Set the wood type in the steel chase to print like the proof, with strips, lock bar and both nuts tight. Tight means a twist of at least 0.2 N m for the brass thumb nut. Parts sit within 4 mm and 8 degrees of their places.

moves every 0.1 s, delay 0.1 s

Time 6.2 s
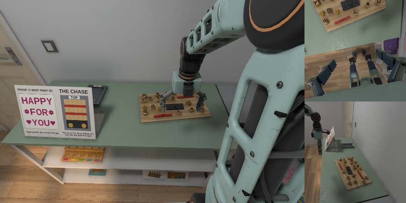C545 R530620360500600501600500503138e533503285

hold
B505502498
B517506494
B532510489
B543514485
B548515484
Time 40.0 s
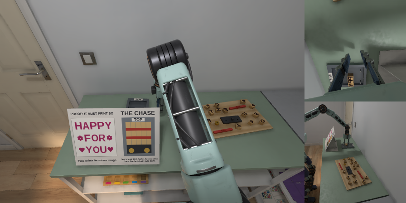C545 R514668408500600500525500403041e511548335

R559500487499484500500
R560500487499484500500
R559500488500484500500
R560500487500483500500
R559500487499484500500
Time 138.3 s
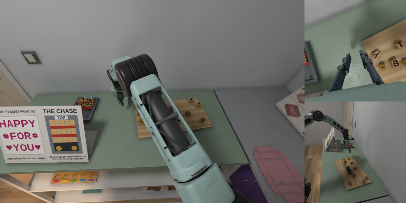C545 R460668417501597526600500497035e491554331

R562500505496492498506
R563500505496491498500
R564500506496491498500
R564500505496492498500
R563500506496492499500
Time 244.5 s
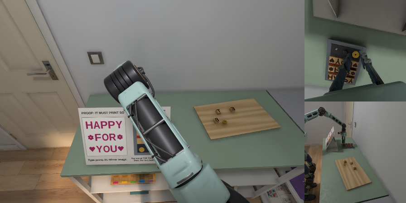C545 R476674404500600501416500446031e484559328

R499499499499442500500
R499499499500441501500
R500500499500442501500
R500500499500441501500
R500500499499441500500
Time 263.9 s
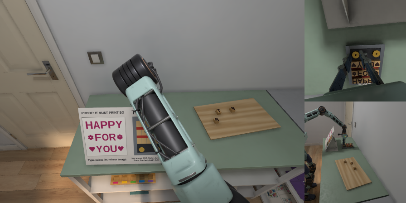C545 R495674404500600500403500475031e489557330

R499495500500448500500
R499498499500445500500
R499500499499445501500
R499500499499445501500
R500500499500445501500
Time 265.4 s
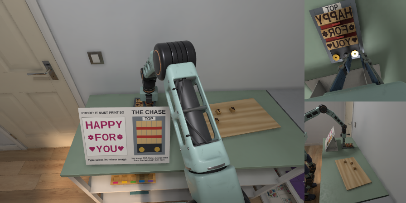C545 R496673403500600500599500512031e513548336

R501500500500446501500
R500499500500445500500
R501500501500445500500
R500500501499445500500
R500500501499446501500
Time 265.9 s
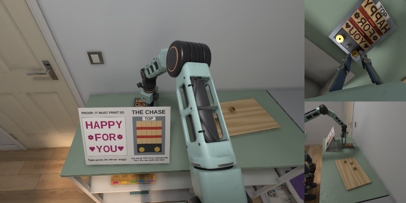C545 R496673403500600500542500591031e522549339

R500501501500446501500
R500500501500446501500
R499500500500445500500
R499500501500445500500
R499502500500446501500
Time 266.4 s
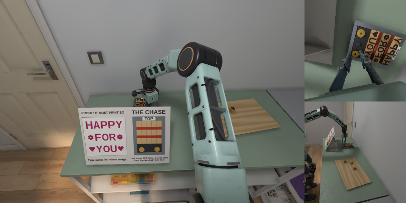C545 R496673403501600500444500583031e531552341

R499504501500446501500
R500507500500453500500
R500507500500466500500
R499505500500480500488
R500503500500492500500
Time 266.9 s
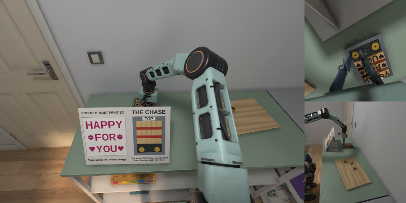C545 R496675403500600500401500516031e537557343

hold
hold
hold
hold
hold
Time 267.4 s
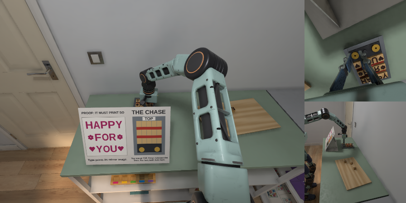C545 R496676403500600500401500513026e537558343

hold
hold
R501500500500500500504
hold
hold
hold
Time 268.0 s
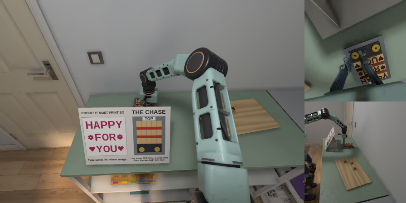C545 R496676403500600500401500513026e537558343

hold
R501500500500512500500
R501500500500526500500
R501500500500540500500
R502500500500552499500
R502500499500558499500
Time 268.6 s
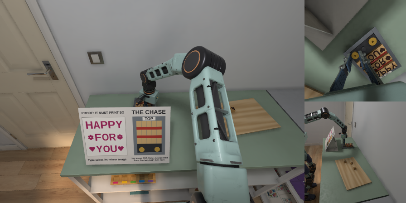C545 R496676403500600500416499554026e535556342

R502500499500559499500
R502500499500558499500
R501500498499557499500e486495497
R500500498499558499500
R500500498499558499500
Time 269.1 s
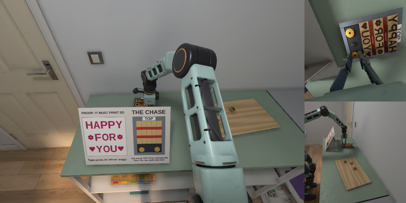C545 R496676403499600500509500600024e527553341

R500500498500558499500
R500500499500558499500
R500500499499557499500
R500500499499558499500
R500500500500557499500
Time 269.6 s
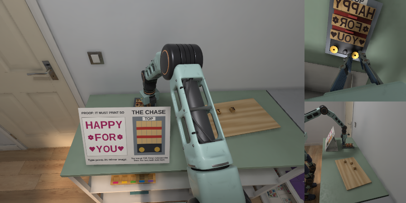C545 R496676403499600500592501539024e518550338

R500500500500558499500
R500500500500557498500
R500500500500558498500
R501500501500558499500
R501500501500557499500
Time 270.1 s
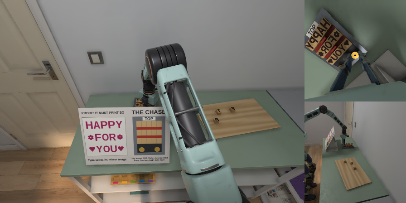C545 R495676403499600500578501438024e508550336

R501500501500558498500
R502500501500558498500
R502500501500558498500
R502500501500558499500
R503500501500558499500
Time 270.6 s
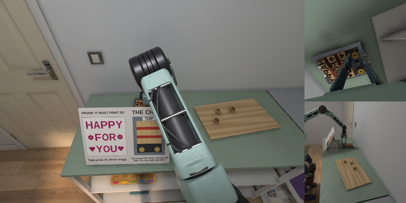C545 R495676403499600500481500402024e498553333

R503499500500558498500
R503499500500557498500
R503499500500555498500
R503499500500545499500
R503499500500533499500
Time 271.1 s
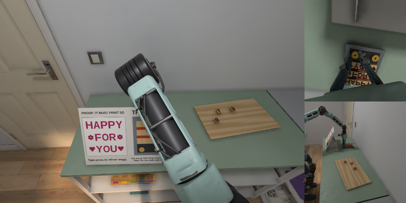C545 R495676404499600500406499467024e490557331

R503499500500518499500
hold
hold
R500500500500500500500
hold
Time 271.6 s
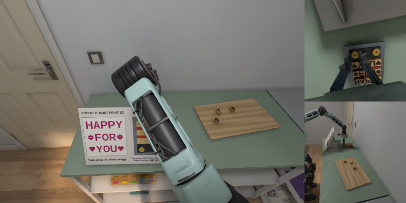C545 R495676404499600500401499490024e488558330

hold
hold
R501500500500499500514
R500500500500499500507
R500500500500500500500
hold
